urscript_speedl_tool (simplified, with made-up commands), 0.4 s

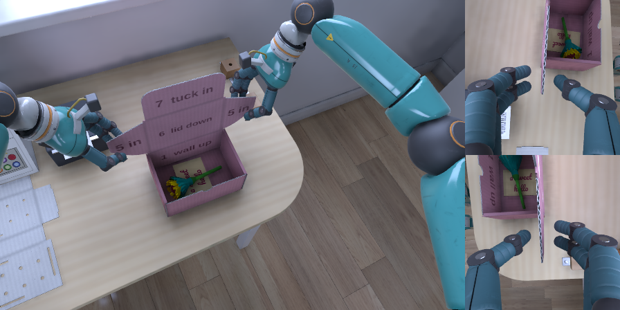R 89 596 436, -37 91 -20, -41 4 91, 30, tips 0 -24 145, 12 23 147, -12 23 147. L -162 597 322, 52 83 23, 44 -3 -90, 29, tips 0 24 146, 12 -23 147, -12 -23 146. Base. Camera 746, 9 88 47, 99 -11 0

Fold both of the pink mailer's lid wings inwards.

right: speedl(in_tool([0.000, 0.000, 0.000, 0.00, 0.00, 0.00]), a=5)
right: rq_move(213)
right: set_thumb([0.000, 0.010, 0.000])
right: set_index([0.000, -0.011, 0.000])
right: set_middle([0.000, -0.013, 0.000])
left: speedl(in_tool([0.000, 0.000, 0.000, 0.00, 0.00, 0.00]), a=5)
left: rq_move(216)
left: set_thumb([0.000, -0.013, 0.000])
left: set_index([0.000, 0.013, -0.001])
left: set_middle([0.000, 0.013, -0.002])
set_base([0.000, 0.000, 0.000])
